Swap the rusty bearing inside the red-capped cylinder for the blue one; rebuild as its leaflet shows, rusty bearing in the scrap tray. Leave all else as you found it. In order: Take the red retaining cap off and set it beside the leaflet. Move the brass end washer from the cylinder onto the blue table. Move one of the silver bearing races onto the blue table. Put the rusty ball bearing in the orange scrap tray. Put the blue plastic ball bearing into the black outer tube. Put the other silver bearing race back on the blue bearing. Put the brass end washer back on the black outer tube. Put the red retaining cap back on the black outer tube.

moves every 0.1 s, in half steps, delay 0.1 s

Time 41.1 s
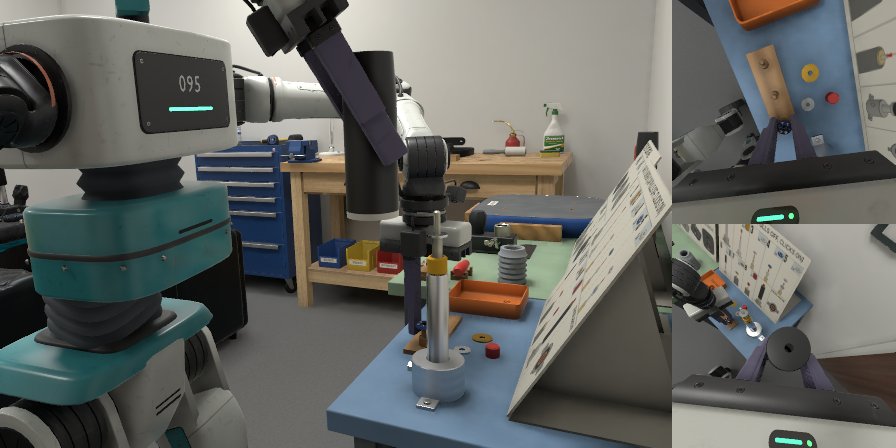C513 R508514378549587509519500402049e421459319 L527587445500600500580500440024e520500517

L500414500502532501500
L500414500502536501500e497454501
L500414500500538500500
L498414499500538500500
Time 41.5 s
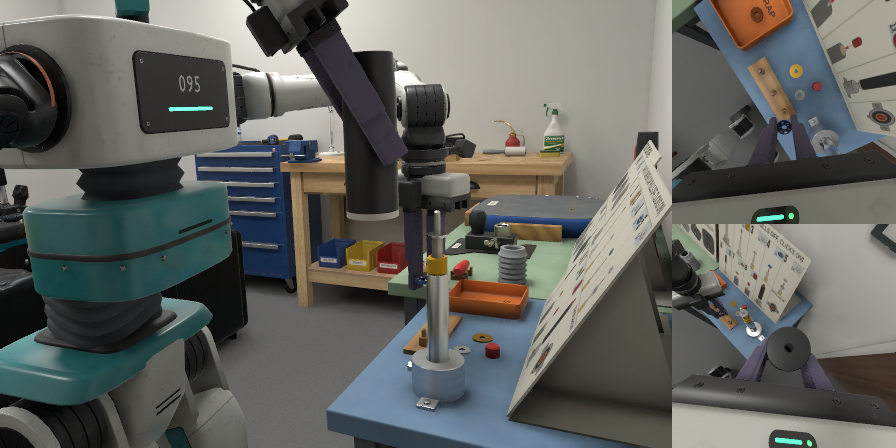C513 R508514378549587509519500402049e421459319 L527568445500600500565500424024e520491519

L499414497502536501500
L500418496502536501500
L500424489500538500500
L499432485500538500500
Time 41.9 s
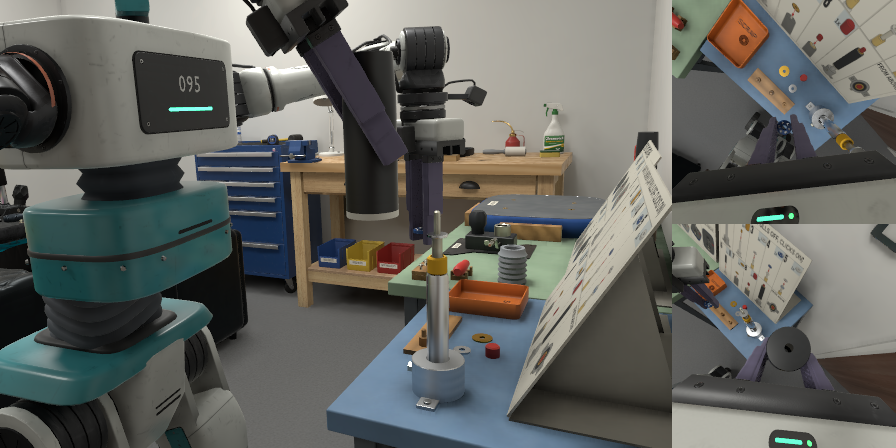C513 R508514378549587509519500402049e421459319 L527550444500600500541500409024e519483519

L499440476502536501500
L500446468502536501500
L499454459500538500500e501476458
L497460452500538500500e500478455
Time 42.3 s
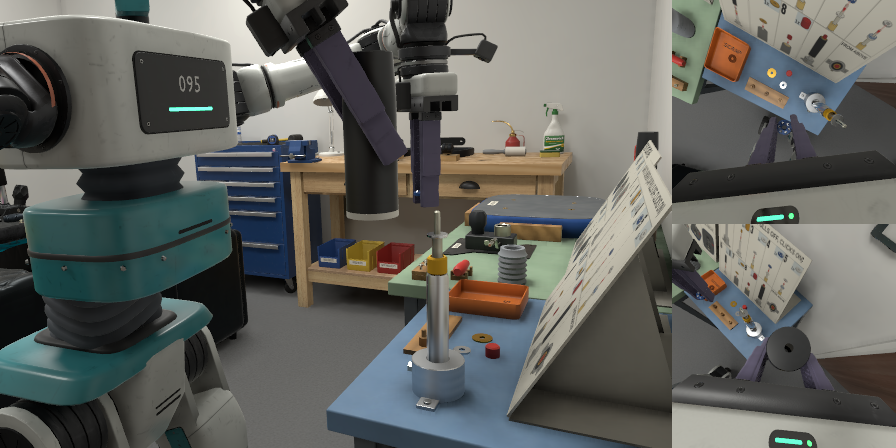C513 R508514378549587509519500402049e421459319 L527536439500600501513501401024e519478513

L498468444500536500500e501484442
L498478435500536500500e499486435
L498488428498536499500e500494429
L498496428498536499500e497500430
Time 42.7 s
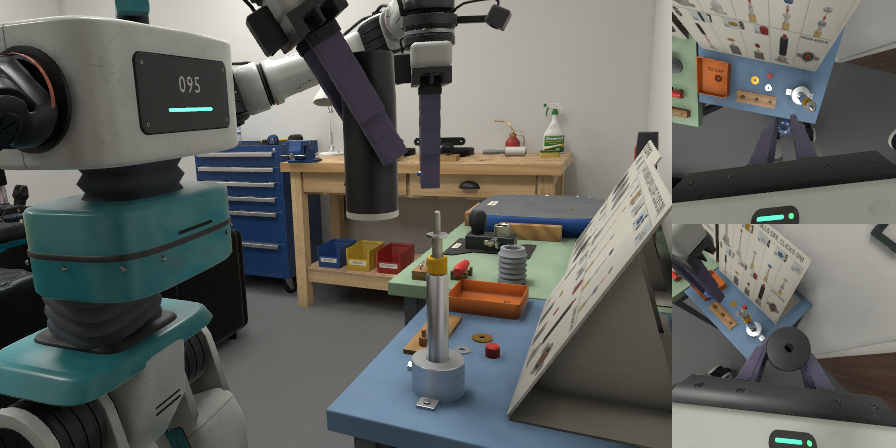C513 R508514378549587509519500402049e421459319 L526529427499600501484501401024e519473500

L498508444498530499500
L499516463498522499500
L501522481498518499500
L500526489500516500500
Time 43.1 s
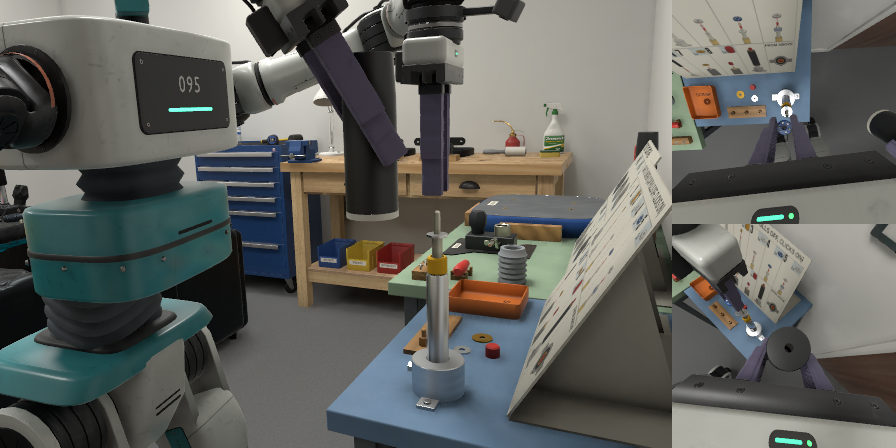C513 R508514378549587509519500402049e421459319 L526530414500600500462500407024e518474488

L500518496
hold
hold
hold
L499502504
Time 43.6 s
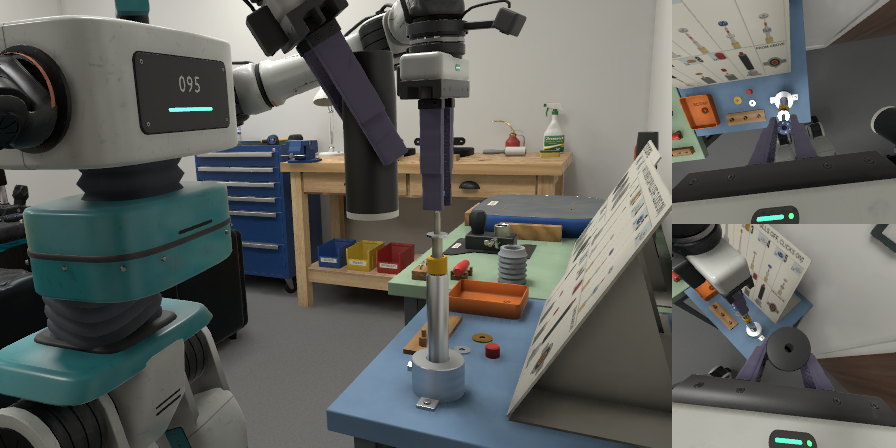C513 R508514378549587509519500402049e421459319 L526533413500600500456500410024e519476487

L498504506
L499508504
L499510502
L500510500
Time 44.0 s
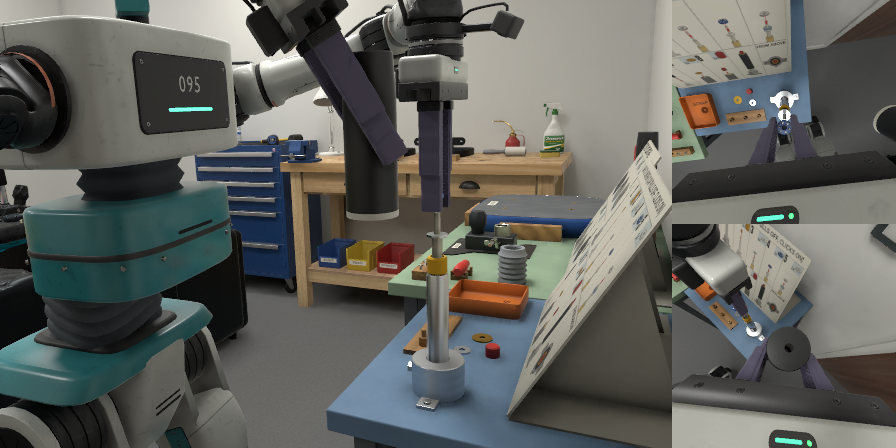C513 R508514378549587509519500402049e421459319 L525534414500600500456500410024e519477488

L500510500
L498512499
L498512499
L500510500
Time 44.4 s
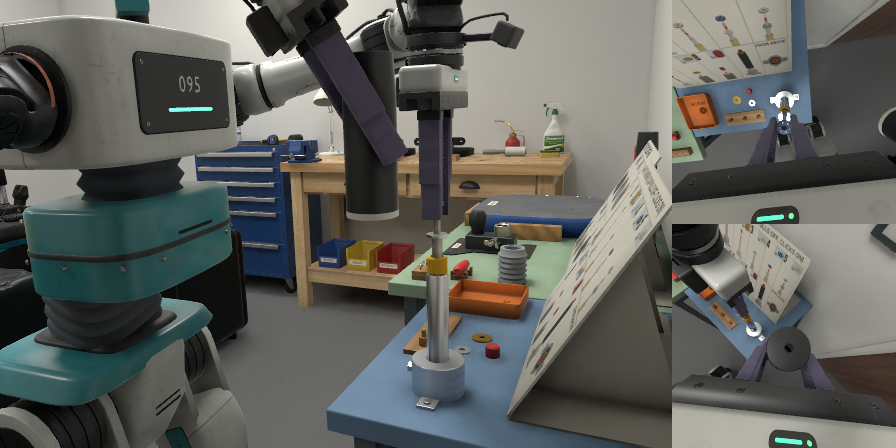C513 R508514378549587509519500402049e421459319 L525537414500600500456500410024e519478488

L500510500
L500512500
L500518500
L500500500500500500500
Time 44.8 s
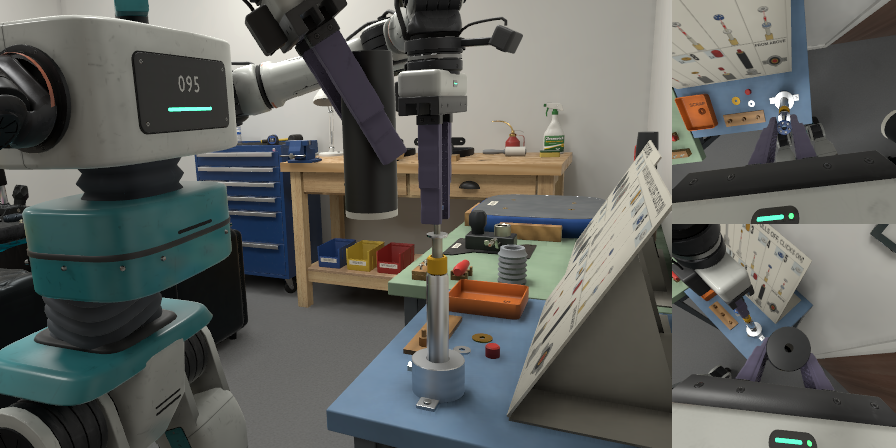C513 R508514378549587509519500402049e421459319 L525538414500600500456500410024e520479488

hold
hold
hold
hold
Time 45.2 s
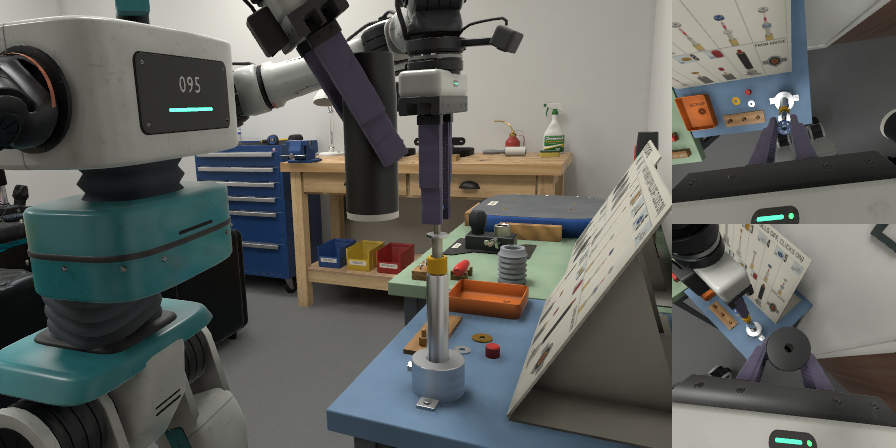C513 R508514378549587509519500402049e421460319 L526538414500600500456500410024e520479488

hold
L500502500
L500506500
L497510501
L497516501
L497520501
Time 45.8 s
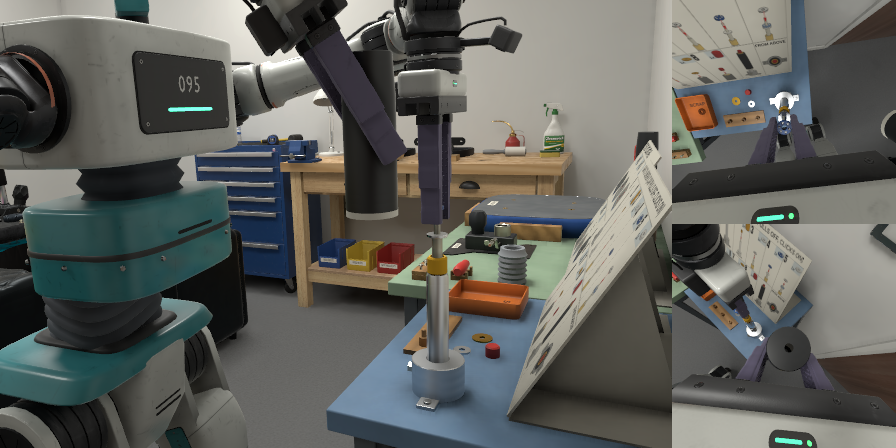C513 R508514378549587509519500402049e421459319 L525538414501600500456500410024e520479488

L500500500500500500500
L500500500502500501500
hold
hold
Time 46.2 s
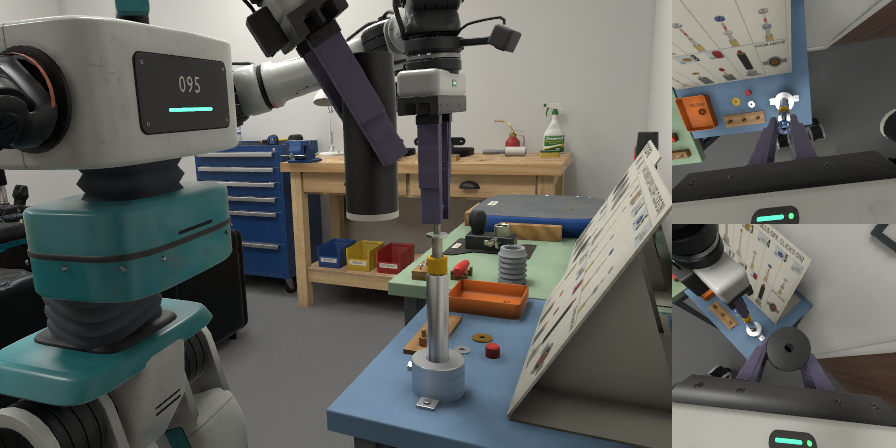C513 R508514378549587509519500402049e421460319 L526538414501600500456500410024e520479488

hold
hold
L499496502
L500492500
L503494497
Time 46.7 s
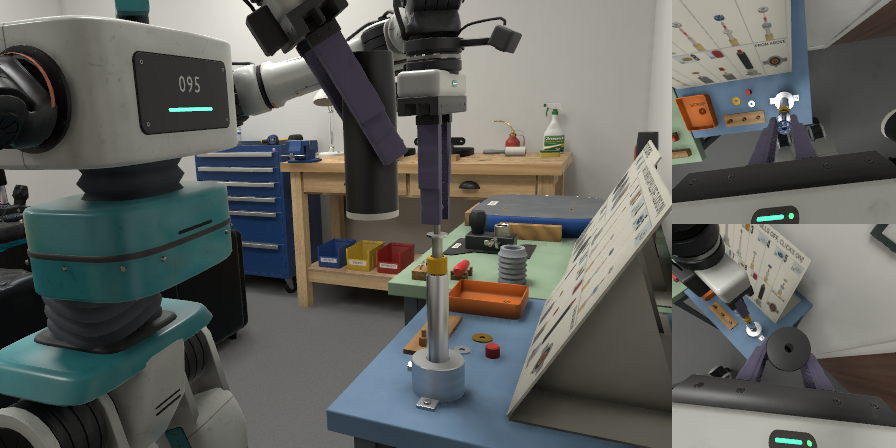C513 R508514378549587509519500402049e421459319 L525538414500600500456500410024e520479488

L507498494
L506500496
hold
hold
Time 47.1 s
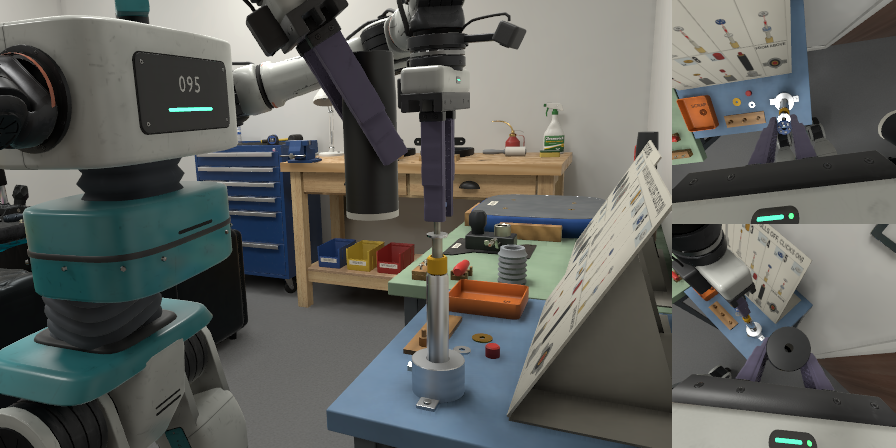C513 R508514378549587509519500402049e421459319 L526537413500600500456500410024e519478487

hold
L500504500
L500508500
L500510500
L500510500
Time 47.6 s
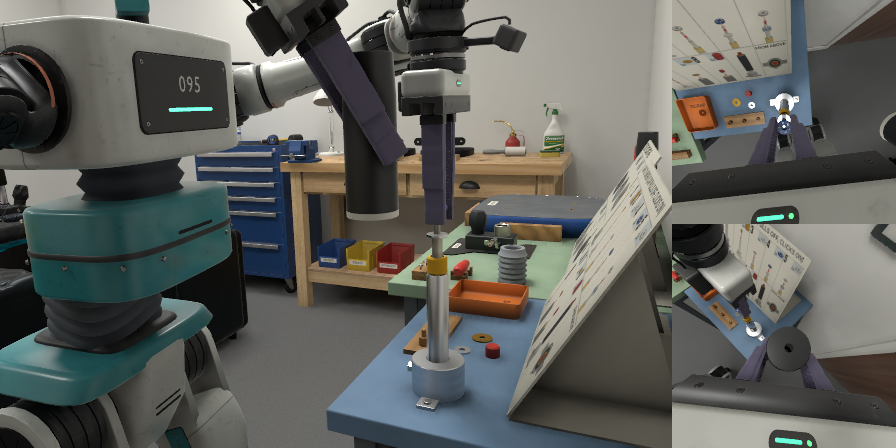C513 R508514378549587509519500402049e421459319 L526538413501600500456500410024e520479487

L500510500
L499508502
L499508502
L500510500
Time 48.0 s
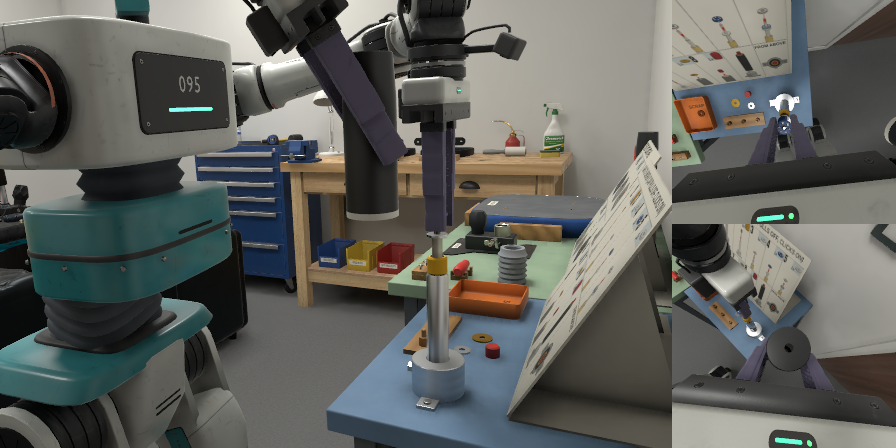C513 R508514378549587509519500402049e421459319 L527540413501600500456500410024e520480487

hold
hold
hold
L500498500499502502509
hold
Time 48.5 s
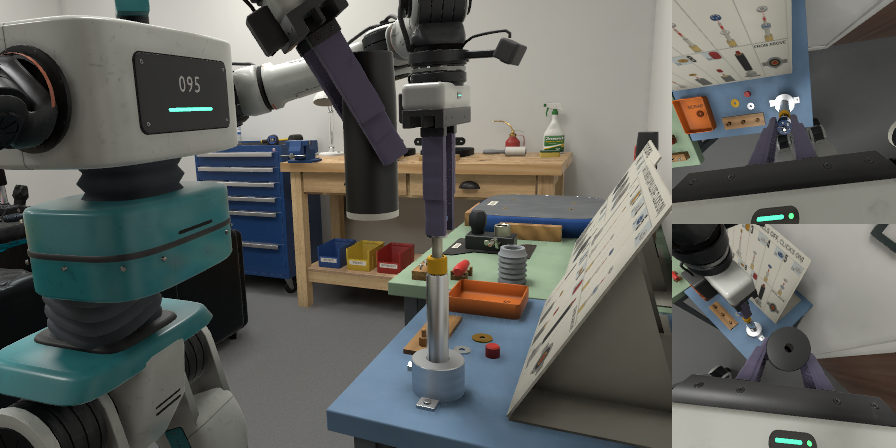C513 R508514378549587509519500402049e421459319 L527541413501600500456500410024e520480487

L500500500500500500500
hold
L500502500
L500506500500500500509
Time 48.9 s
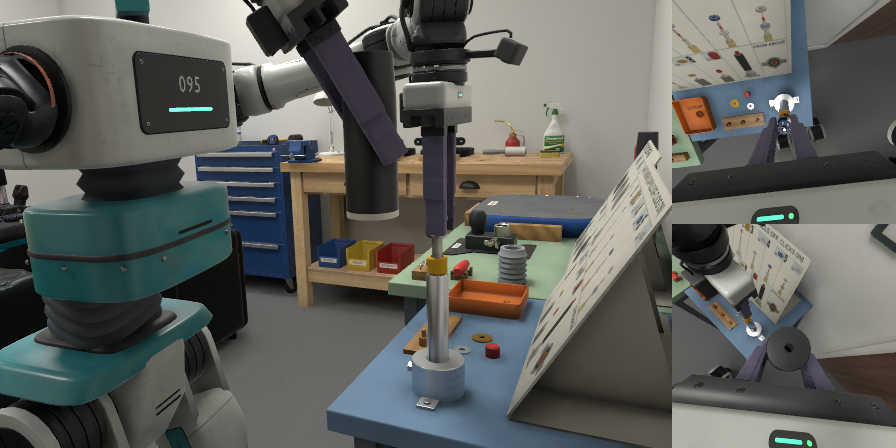C513 R508514378549587509519500402049e421459319 L527541413500600500455500410025e520481487

L499508502
L499510502
L499512502
L499516502
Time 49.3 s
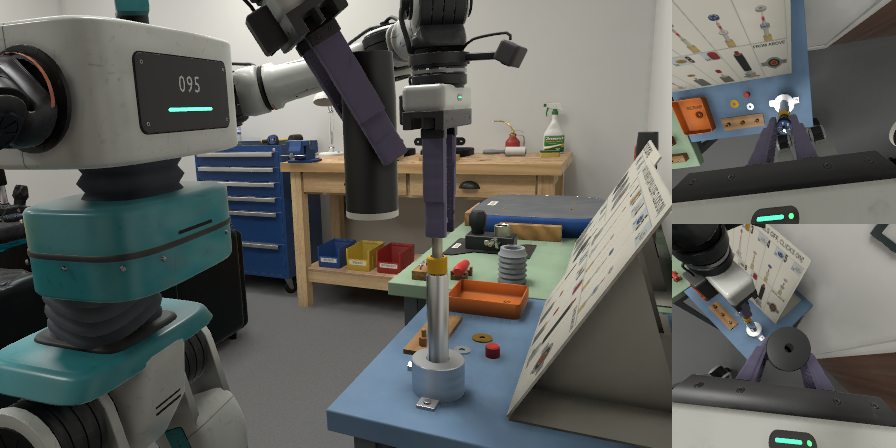C513 R508514378549587509519500402049e421459319 L527542413500600499455500410025e520481488

L500500500
hold
hold
hold
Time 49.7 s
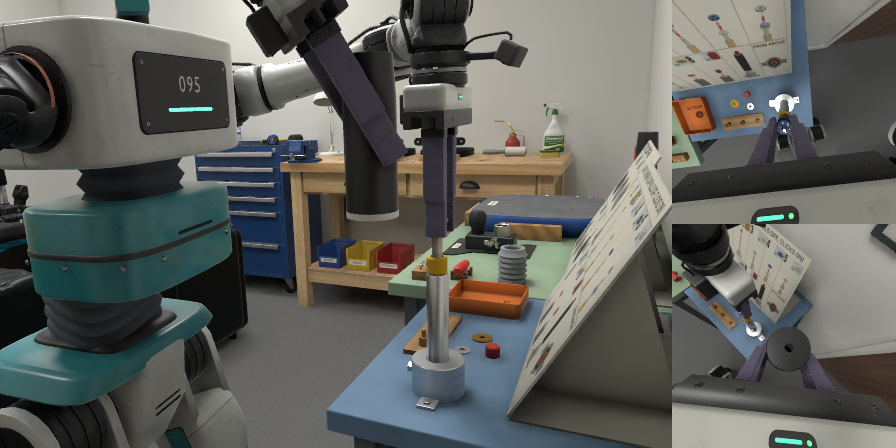C513 R508514378549587509519500402049e421460319 L527542413500600500455500410025e520481487

hold
hold
L499500502500500500510
hold
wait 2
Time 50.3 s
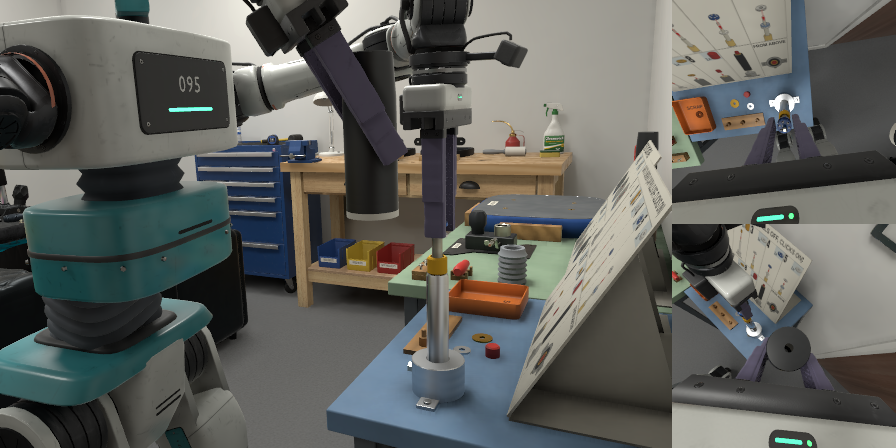C513 R508514378549587509519500402049e421459319 L527542413500600500455500410035e520481488

hold
hold
L498468499
L499438502
L506436513
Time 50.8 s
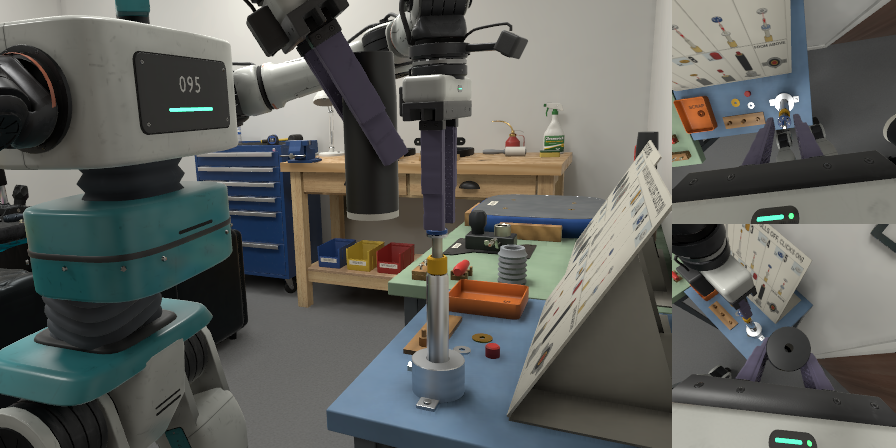C513 R508514378549587509519500402049e421459319 L526537413500600500455500410035e520480487

L513454528
L526478553
L536502574
L538526584
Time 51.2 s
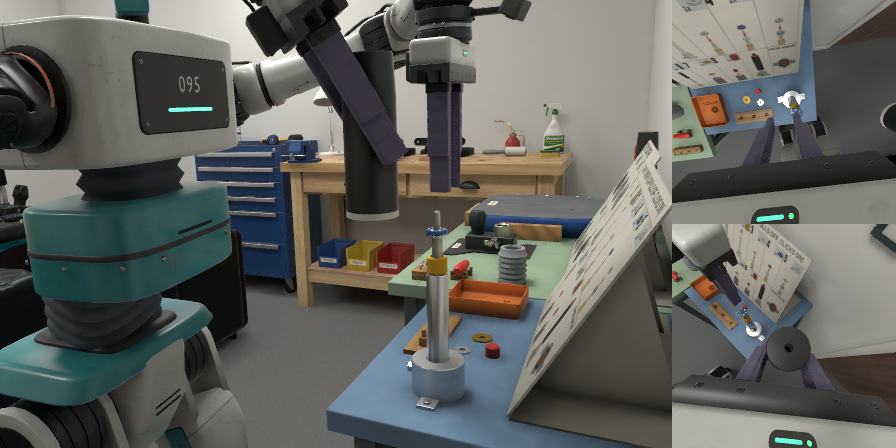C513 R508514378549587509519500402049e421459319 L531529422500600500455500410035e519476493

L537544581
L531566568
L525584553
L515596534e501540537
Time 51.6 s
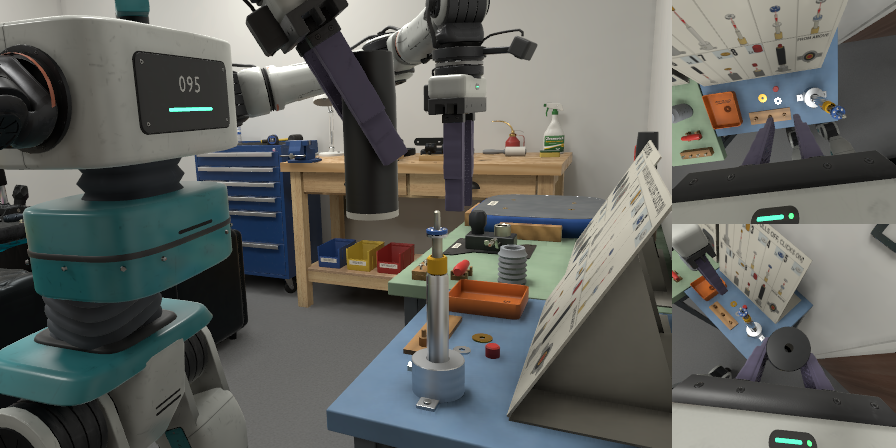C513 R508514378549587509519500402049e421459319 L538541438500600500455500411035e520482509

L507600520e502536518
L503602510
L501604503
L500604500
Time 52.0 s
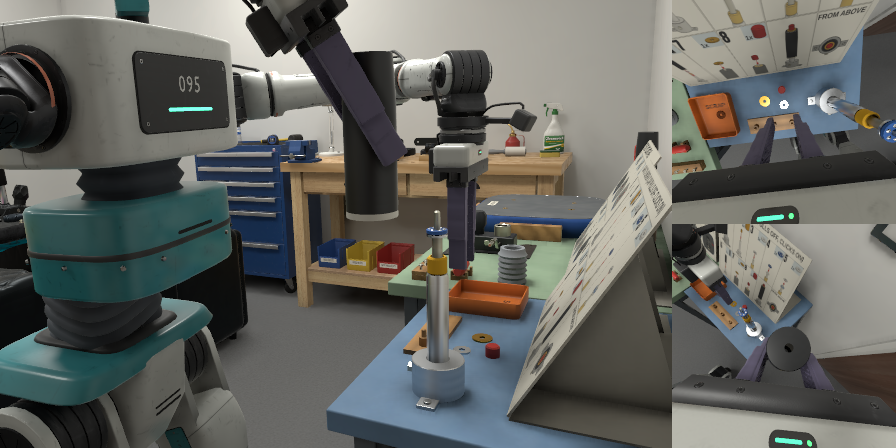C513 R508514378549587509519500402049e421459319 L540563442500600500455500410035e521491514

L500600500
L500586500
L500568500
L500546500
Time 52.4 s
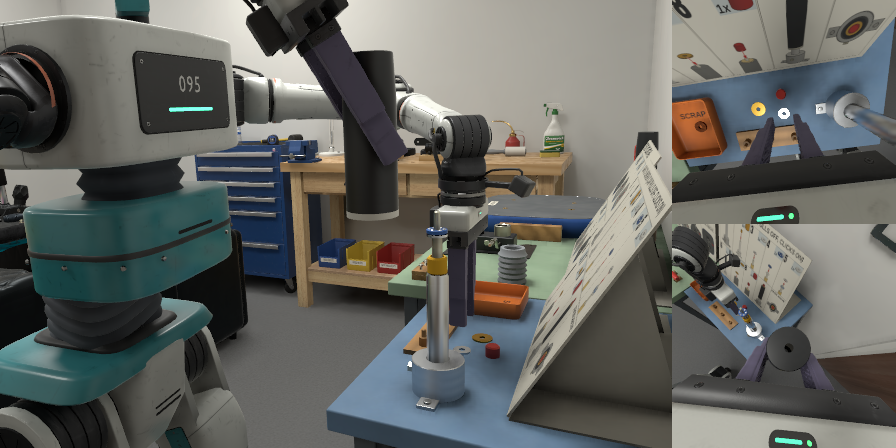C513 R508514378549587509519500402049e421459319 L540584442500600500455500410035e521502513

L500526500
L500510500
hold
hold
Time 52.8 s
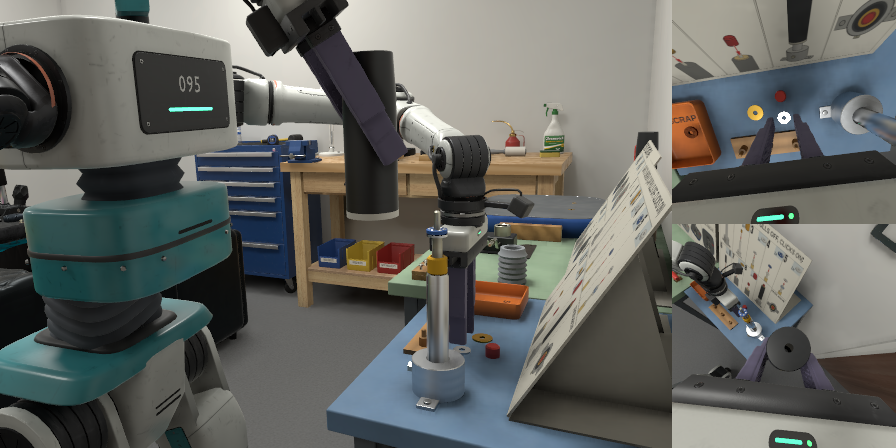C513 R508514378549587509519500402049e421459319 L540589442500600500455500410035e521505513

L497514501
L497528501
L499530502
L500520500
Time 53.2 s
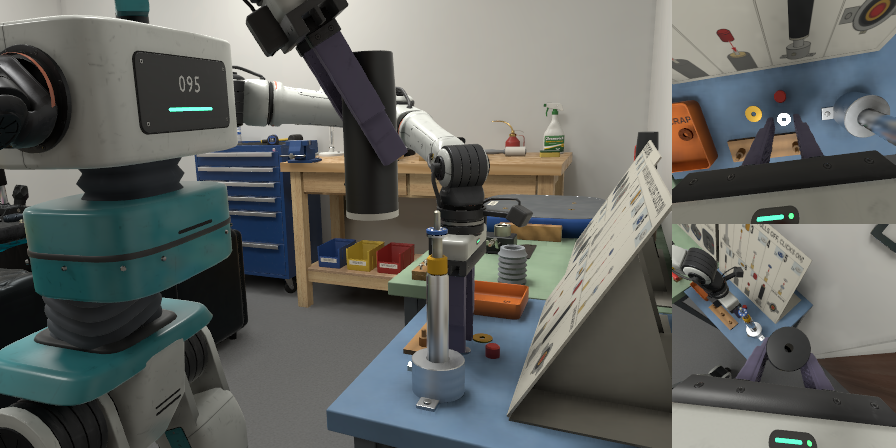C513 R508514378549587509519500402049e421459319 L540593442500600500456500410035e521506512

L498510499
hold
L500502500500500500465
hold
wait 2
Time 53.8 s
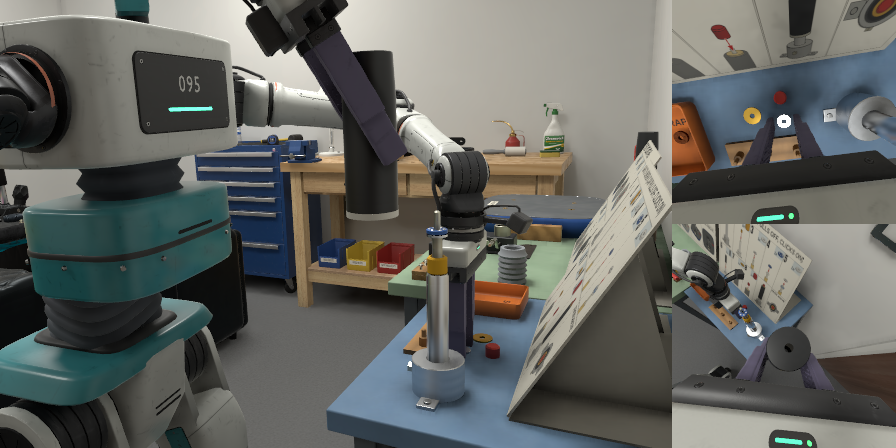C513 R508514378549587509519500402049e421459319 L540594442500600500455500410035e521508512

hold
hold
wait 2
L500478500
L500450500
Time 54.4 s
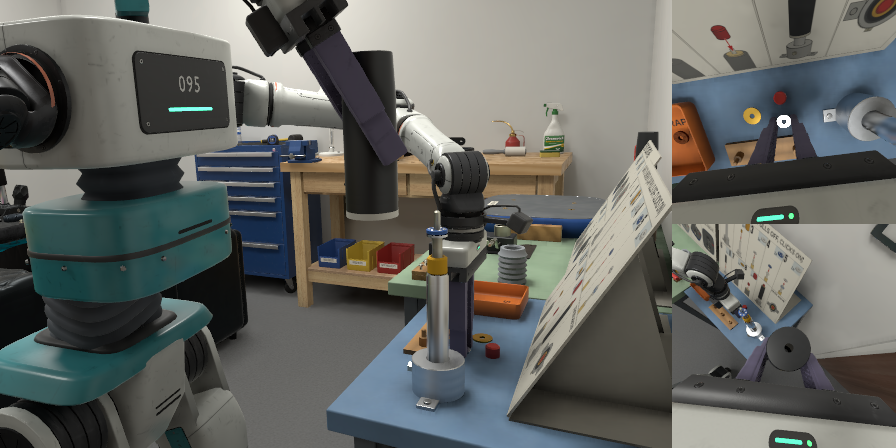C513 R508514378549587509519500402049e421459319 L540594442500600500455500410025e521508512

L500418500
L499398502
L500388500
L498388499e500444500
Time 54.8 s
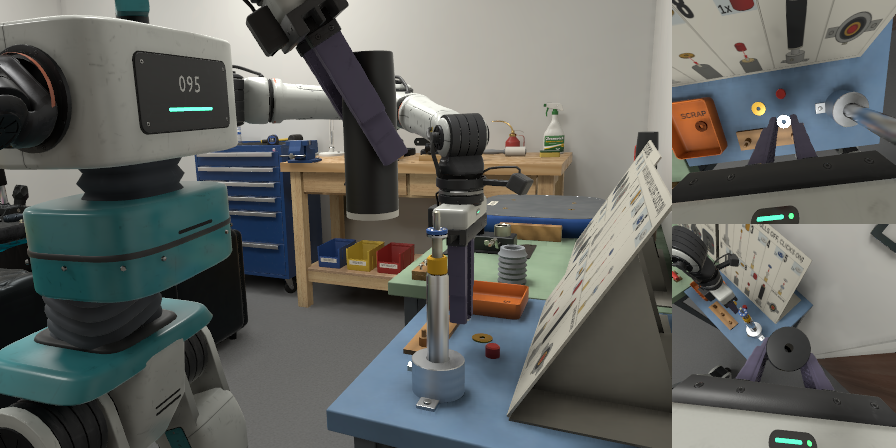C513 R508514378549587509519500402049e421459319 L540578442501600500456500410025e521500514

L498388499e498442499
L499388497
L495390490
L488394476
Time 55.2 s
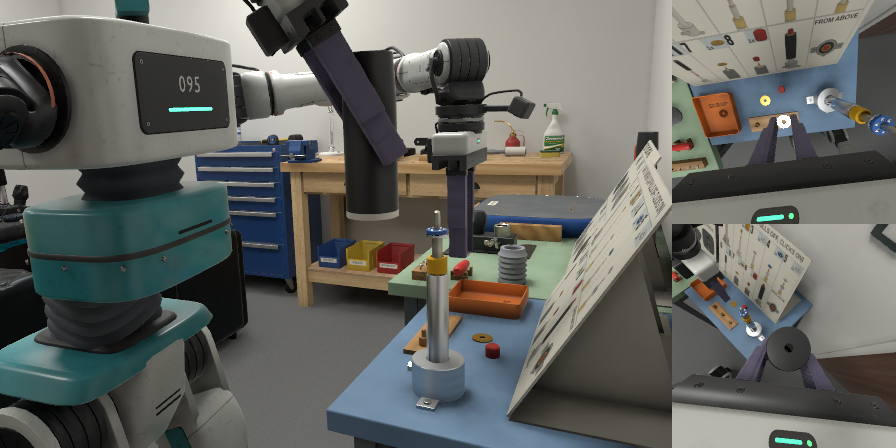C513 R508514378549587509519500402049e421459319 L539553441500600500456500410025e521488515

L478406457
L468422438
L460446420
L458468410
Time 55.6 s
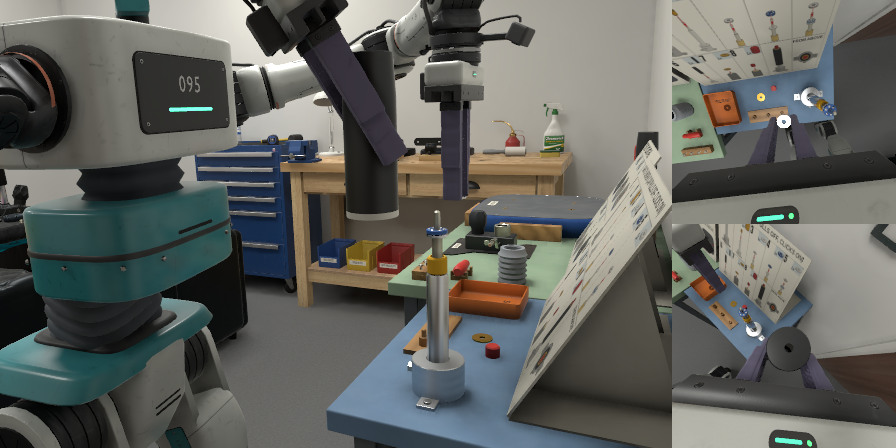C513 R508514378549587509519500402049e421459319 L535533433500600500455500410025e520479505

L462490421
L470508439
L482524463e497502469
L492530482
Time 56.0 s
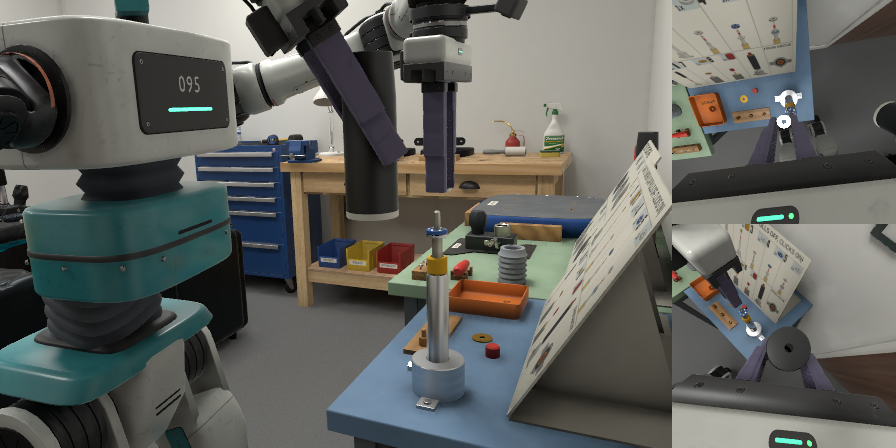C513 R508514378549587509519500402049e421459319 L527529416500600501455501410025e519476489

L496520494
hold
hold
hold
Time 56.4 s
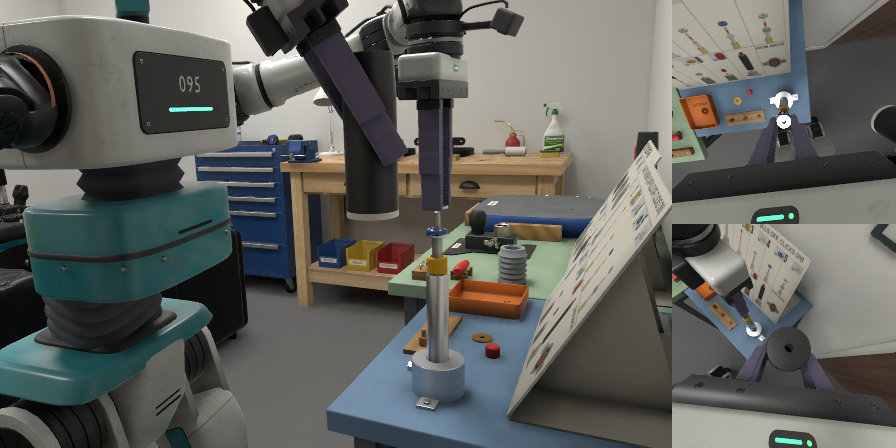C513 R508514378549587509519500402049e421459319 L526534413500600500455500410025e519477487

hold
L500502500
L499504502
L497508501
L500510500
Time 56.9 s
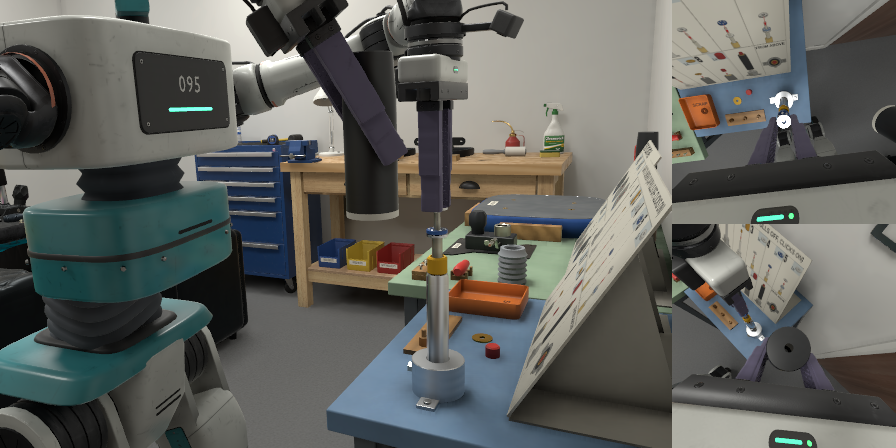C513 R508514378549587509519500402049e421459319 L525534413500600500455500410025e519477488

L500512500
L500512500
L500510500
L500510500
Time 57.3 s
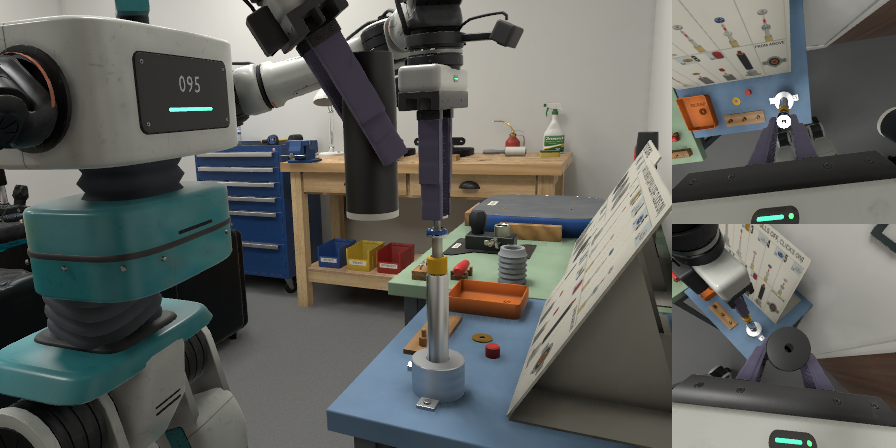C513 R508514378549587509519500402049e421459319 L526537413500600500455500410025e519478488

L498512499
L498512499
L500510500
L500510500500500500511
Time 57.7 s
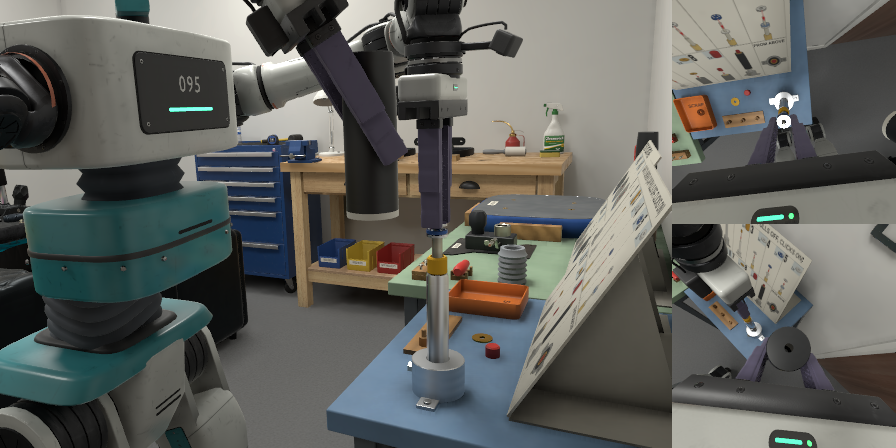C513 R508514378549587509519500402049e421459319 L525539413500600500456500410025e520480488

hold
hold
hold
hold
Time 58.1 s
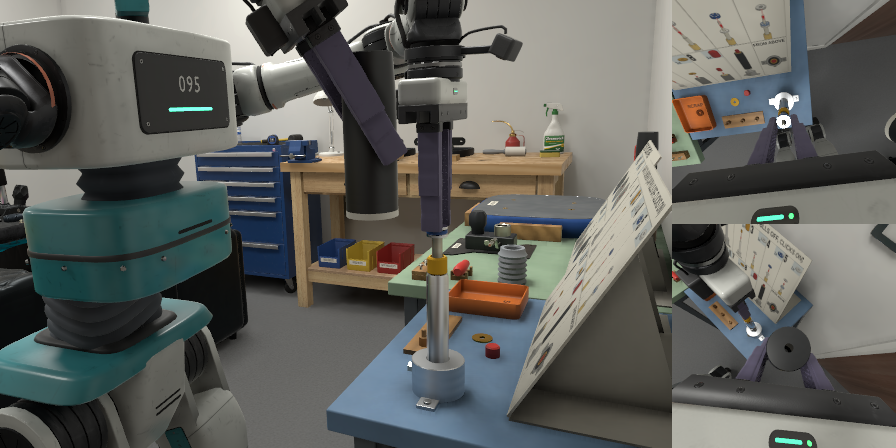C513 R508514378549587509519500402049e421459319 L525540413500600500456500410036e520480488

hold
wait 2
L500474500
L501450503
L508448514
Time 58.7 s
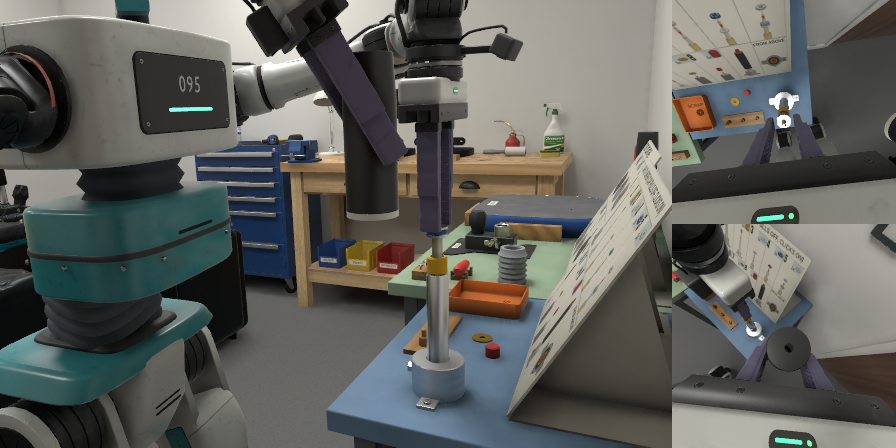C513 R508514378549587509519500402049e421459319 L525538413500600500456500410036e520479488

L517462528500500500503
L535488552
R501498503 L548512575
R510498519 L554528588
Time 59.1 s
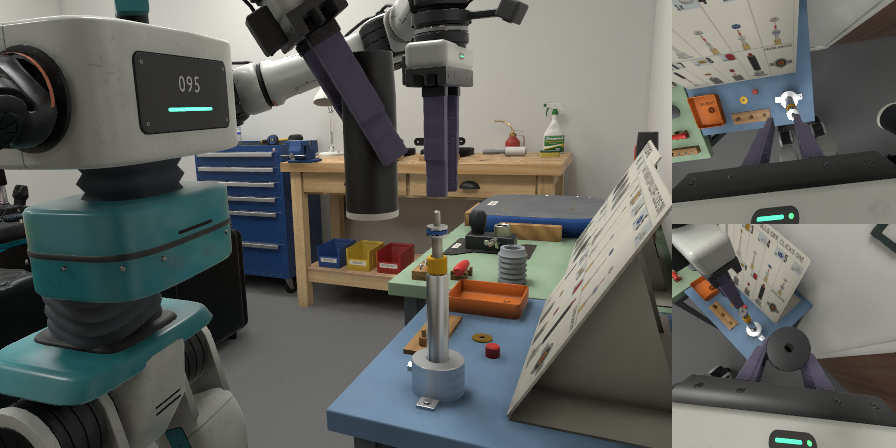C513 R508514378549587509519500402049e421459319 L530530420500600499456500410036e520476493

R520496536 L556534588
R534496556 L555546586
R544496573 L550560580e497530563
R548496581 L545576567e496530550
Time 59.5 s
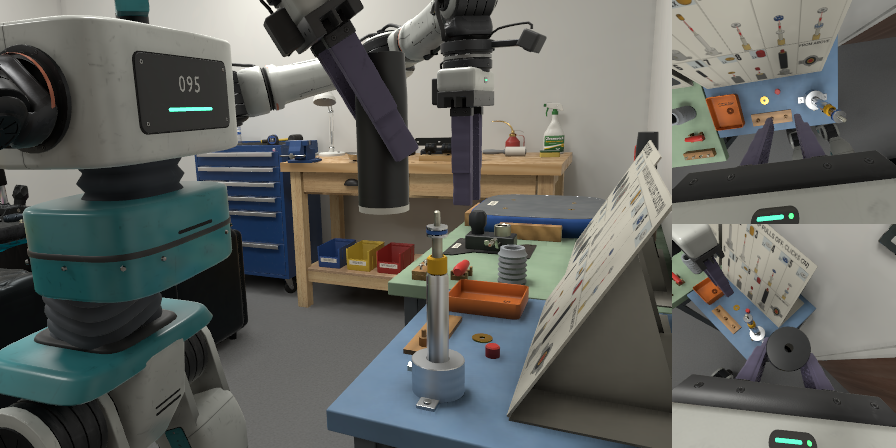C513 R512514385549587509519500402049e429456324 L542538439500600499455499410039e520482510

R549494584e567468565 L533590554502500501503
R548494581e564474568 L522600537
R546496576e558482566 L513606522
R537504559e545494550 L507610509
